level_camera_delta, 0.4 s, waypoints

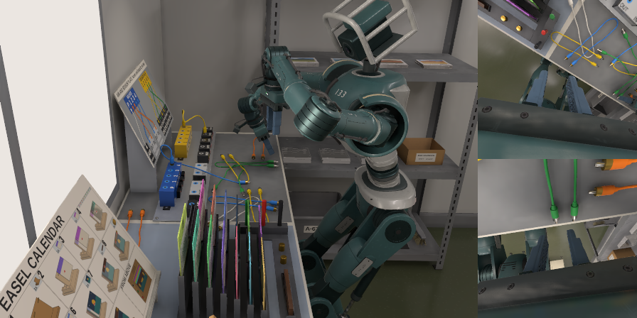R 135 726 1709, 45 89 6, -11 -2 99, 32. L 109 486 1303, 0 100 -1, -34 1 94, 32. Base. Camera 807, 1 41 91, 100 -2 0

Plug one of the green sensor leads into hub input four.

R505567503499514498500 L500500500 B500500500
